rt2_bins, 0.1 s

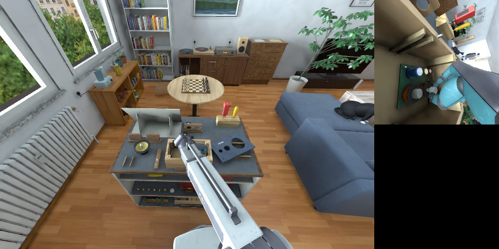R 573 86 79, -33 -32 -89, 70 -71 0, 0, tips 15 32 122, 16 61 122, 7 33 75, -8 29 68, -17 31 60. Base. Camera 36 174 879, 73 2 -69, 2 -100 0

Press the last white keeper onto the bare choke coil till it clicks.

0 128 128 126 128 128 128 255 128 128 128 128 128 128 128 128 128 128 128 128 128 128 128 128 128 128
